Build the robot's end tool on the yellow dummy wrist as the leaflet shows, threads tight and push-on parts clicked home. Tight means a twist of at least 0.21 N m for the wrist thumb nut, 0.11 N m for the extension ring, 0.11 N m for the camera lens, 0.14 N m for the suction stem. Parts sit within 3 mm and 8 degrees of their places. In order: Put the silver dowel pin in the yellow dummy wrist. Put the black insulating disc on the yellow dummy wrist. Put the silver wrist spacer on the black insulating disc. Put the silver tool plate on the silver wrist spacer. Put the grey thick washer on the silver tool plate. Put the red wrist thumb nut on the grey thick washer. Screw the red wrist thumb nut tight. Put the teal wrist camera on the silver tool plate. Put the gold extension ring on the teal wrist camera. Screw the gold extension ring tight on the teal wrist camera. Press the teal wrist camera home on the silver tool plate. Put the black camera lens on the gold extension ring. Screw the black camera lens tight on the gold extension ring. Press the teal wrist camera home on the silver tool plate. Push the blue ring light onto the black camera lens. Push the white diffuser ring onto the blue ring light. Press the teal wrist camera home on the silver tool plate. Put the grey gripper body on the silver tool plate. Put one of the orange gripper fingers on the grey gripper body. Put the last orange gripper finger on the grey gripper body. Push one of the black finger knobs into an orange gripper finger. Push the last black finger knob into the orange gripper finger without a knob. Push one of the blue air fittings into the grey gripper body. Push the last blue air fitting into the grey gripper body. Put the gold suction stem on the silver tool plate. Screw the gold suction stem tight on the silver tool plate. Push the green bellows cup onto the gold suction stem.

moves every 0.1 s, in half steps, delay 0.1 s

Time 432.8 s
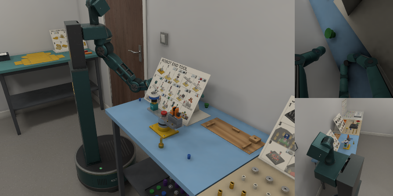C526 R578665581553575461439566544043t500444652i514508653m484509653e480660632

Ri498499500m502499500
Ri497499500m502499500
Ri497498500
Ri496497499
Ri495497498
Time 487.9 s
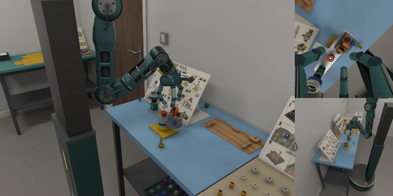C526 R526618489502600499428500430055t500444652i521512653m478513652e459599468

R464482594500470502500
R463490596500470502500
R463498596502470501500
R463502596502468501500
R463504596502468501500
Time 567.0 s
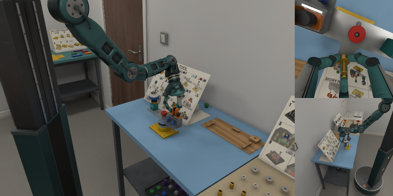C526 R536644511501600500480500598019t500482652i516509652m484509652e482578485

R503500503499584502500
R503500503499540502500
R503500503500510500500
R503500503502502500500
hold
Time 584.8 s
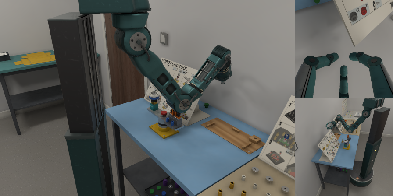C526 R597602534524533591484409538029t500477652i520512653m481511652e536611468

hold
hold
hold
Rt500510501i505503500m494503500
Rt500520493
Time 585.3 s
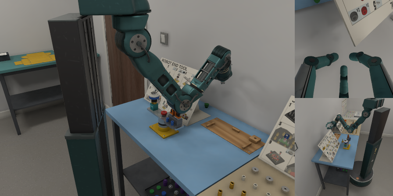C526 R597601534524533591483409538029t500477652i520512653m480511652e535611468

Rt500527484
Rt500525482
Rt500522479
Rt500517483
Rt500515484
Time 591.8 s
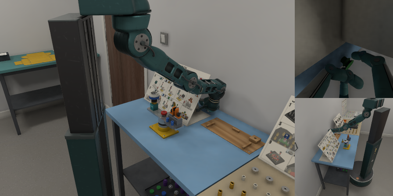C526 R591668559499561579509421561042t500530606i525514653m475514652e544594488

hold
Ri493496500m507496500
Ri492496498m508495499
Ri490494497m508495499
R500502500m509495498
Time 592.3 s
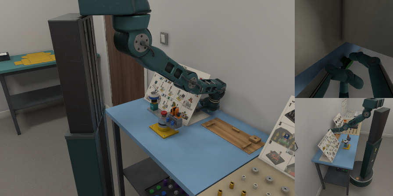C526 R591667559499561579509421561034t500530606i520511654m480512655e544594488

Rm511494496
Rm513493494
hold
R498502500500500500500
hold
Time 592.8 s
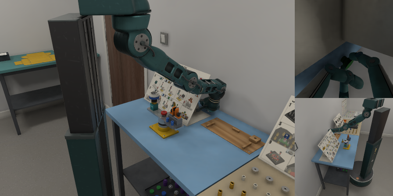C526 R591667559500561579509421561033t500530607i520512655m481511654e544595488

hold
R499498490
R499494480
R501492473
R503490470
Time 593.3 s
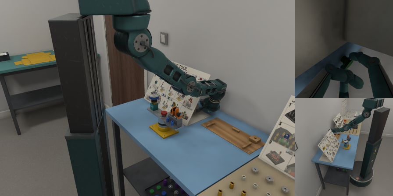C526 R591666555499561579509421561033t500530606i520512655m481511654e541599484

R504486460
R504480451
R503476448
R501476446
R501476446
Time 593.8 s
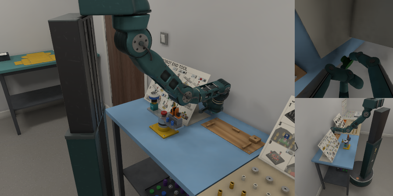C526 R592661541500561579509421561033t500530606i520512655m481511654e537608475

R501474448
R500476452
R500482461
R499490480
R500496494
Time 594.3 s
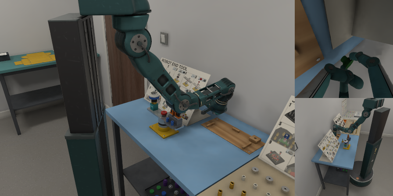C526 R592656532500561579509421561033t500530607i520512655m481511654e534611469

hold
hold
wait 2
R498498486498510499500
R496498470496522499500
R495500458496530501500
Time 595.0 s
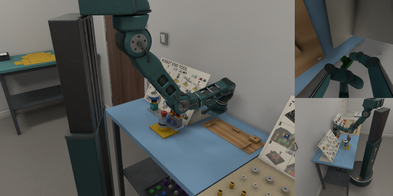C526 R592656530504562578512422561033t500530606i520512655m481511654e531614467

R496500452496534499500
R495500448498536499500
R493500450500536498500
R494500454501534498500
R495500458503532497500
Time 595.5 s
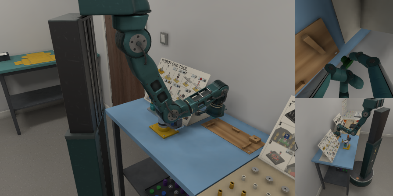C526 R591655516529563572530423556033t500530606i521512655m481511654e519621460

R497502466504526499500
R497502474504518499500
R500500485502510500500
hold
hold
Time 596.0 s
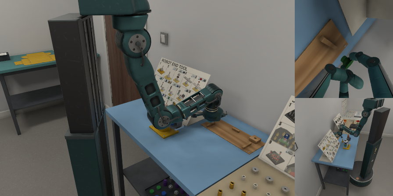C526 R591656509542561567539421548033t500530606i521512655m481511654e514623457

hold
hold
R498492500e498492499
R498478500e498478499
R500464500e498464500
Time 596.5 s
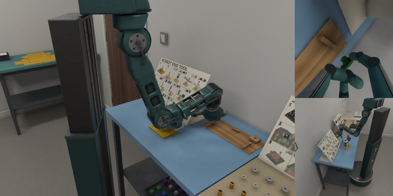C526 R591652509542561567539421548033t500530606i521512655m481511654e514621457

R500452500e500458500
R500446500e502456501
R500448500e502458500
R500456500e500460500
R500462500e500460500
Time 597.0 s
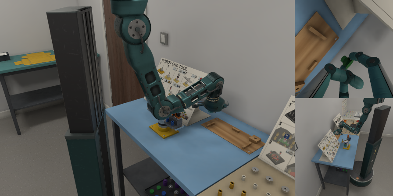C526 R591640509542561567539421548033t500530606i521512655m481511654e514610457

R500464500e498460499
R500460500e498460499
R500460500e498460499
R500462500e498460499
R500472500e496460499
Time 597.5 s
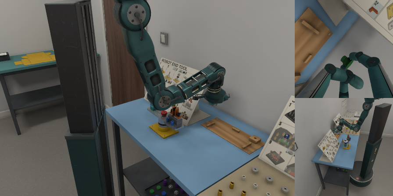C526 R591629509542561567539421548033t500530606i521512655m481511654e514598457

R500484500e496474499
hold
hold
hold
hold
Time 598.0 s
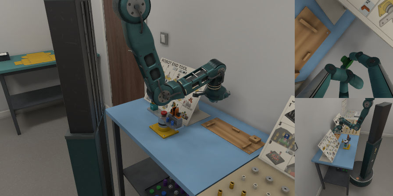C526 R591628509542561567539421548033t500530606i521512655m481511654e514595457

B498500500
B488500500
B473500500
B459500498
R487494499 B451500497
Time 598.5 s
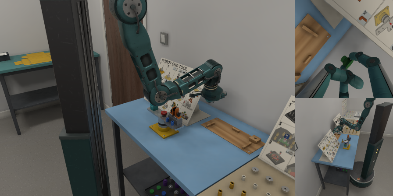C526 R582628510541562567539421548033t500530607i521512655m481511654e504595457

B449500498
B455500498
B467500498
R513506501500500500500 B483500499
hold
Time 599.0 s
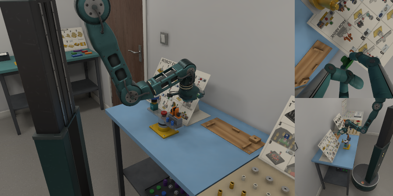C526 R559627509543561567538421548033t500530606i521512655m481511654e483595456

hold
hold
hold
hold
hold
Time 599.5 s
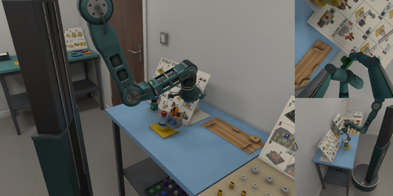C526 R561628509543561567538421548033t500530606i521512655m481511654e483595457

hold
hold
hold
R475500500500506500500
R446500499500512500500
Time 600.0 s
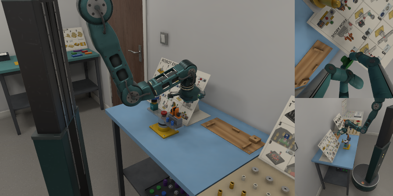C526 R560628509544561566539421547033t500530607i521512655m481511654e481596456

R423502499500516500500
R415502499500518500500
R419504500500518500500
R430504499500516500500
R444504500502514500500
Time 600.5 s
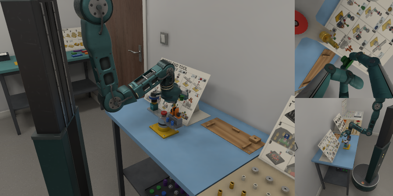C526 R539628509554561558546421541033t500530606i521512655m481511654e462599450

R457502501502510501500
R475502500
hold
hold
R502500500
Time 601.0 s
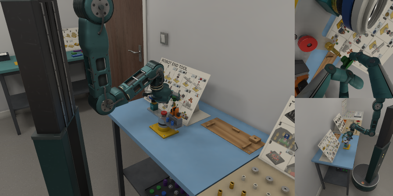C526 R533629508556561556548421538033t500530606i521512655m481511654e458599447

hold
R502504500
R502508501
R502510501
R500510500
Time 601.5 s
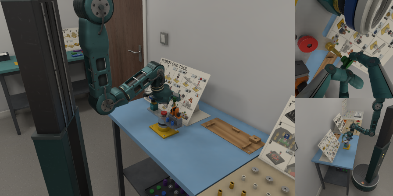C526 R533630509556561556548421538033t500530606i521512655m481511654e458599447

R500510500
R500510500
R500510500
R500510498
R500510500
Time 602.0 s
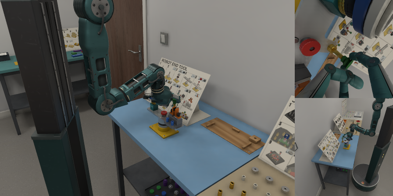C526 R533633509556561556548421538033t500530607i521512655m481511654e457599446

R500510500
R500508500
hold
hold
Ri507504500m493504500
Ri506503499m494503499
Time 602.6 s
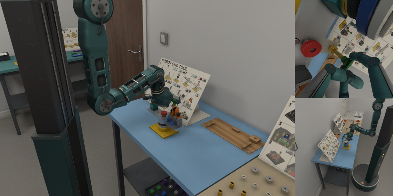C526 R533633509556560556548421538033t500530606i521512655m481511654e457599446

Ri506503499
Ri507504499m493504499
Ri507504499m492505500
Ri505503499
Ri502501499
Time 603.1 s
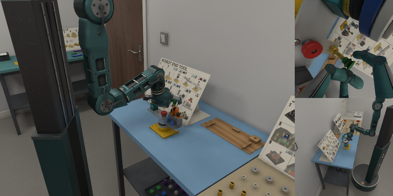C526 R533634509556561556548421538049t500530606i531518653m471517652e457599446

Rm498501500
hold
hold
hold
R500480500
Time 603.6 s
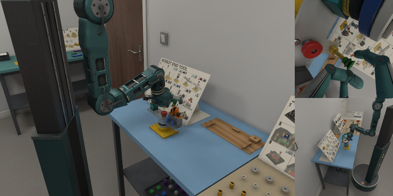C526 R533634509556561556548421538052t500530606i532518653m468518653e457599446

R500458500
R498438499501500498500
R495430497
R490430494503500495500
R485438491506502492500
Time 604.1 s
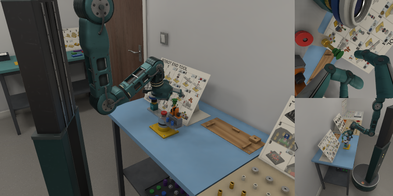C526 R533620508557560556547420537052t500530606i532518652m468518653e459599448

R481454490508502490500
R483468490508500490500
R488482493505500495500
hold
hold
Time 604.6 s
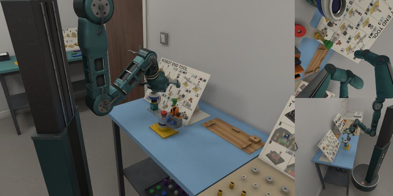C526 R529610506561553559542415532052t500530606i532518652m468518653e455599445

hold
hold
hold
Rt500471534i492496500m508496500
Rt500445544i497498500m503498500
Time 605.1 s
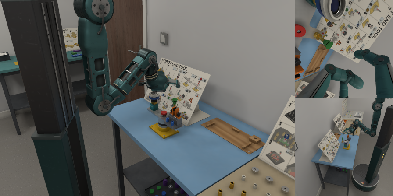C526 R529611506561553559542415533047t500525615i530517653m470518653e455599445

Rt500444536i503502500m497502500
Rt500453515i511506500m489506500
Rt500473504i511506500m490506500
Rt500485501
Rt500494500
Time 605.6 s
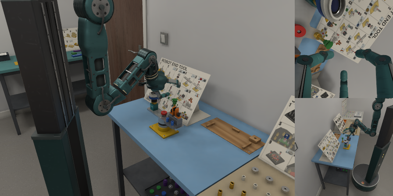C526 R529611506561553559542415533070t500457652i538522653m462522653e455599445

hold
hold
hold
hold
hold
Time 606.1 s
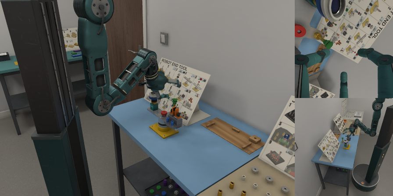C526 R529611506561553559542415533073t500455652i539523653m461522653e455599445

hold
hold
hold
hold
hold
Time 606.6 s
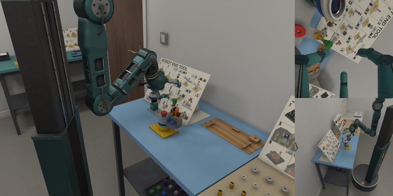C526 R529611506561553559542415533073t500455652i539523653m461522653e455599445

done
